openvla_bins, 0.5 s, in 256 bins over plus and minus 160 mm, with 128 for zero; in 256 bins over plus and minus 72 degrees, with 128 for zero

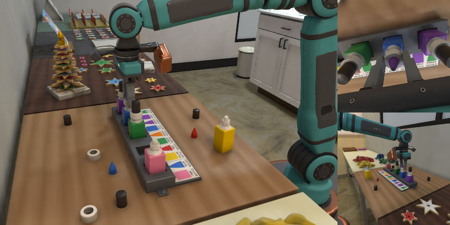R -118 -40 852, -2 90 44, -39 -42 82, 32. Base. Camera 454, 2 -90 -44

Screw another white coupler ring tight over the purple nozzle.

128 128 128 129 41 84 109 128 128 128
